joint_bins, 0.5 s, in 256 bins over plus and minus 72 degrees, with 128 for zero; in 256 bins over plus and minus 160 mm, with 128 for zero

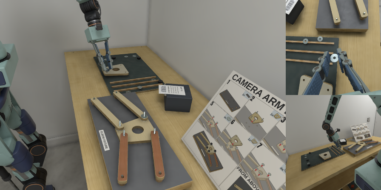R joints -8 32 12 116 -52 46 -49, 484 5 124, 15 -45 -88, -95 -31 0, 22. Torso joints 440. Base. Camera 302 -897 541, 33 78 -53, 93 -36 5

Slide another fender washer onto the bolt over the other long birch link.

145 124 117 135 124 116 120 35 128 128 128 128
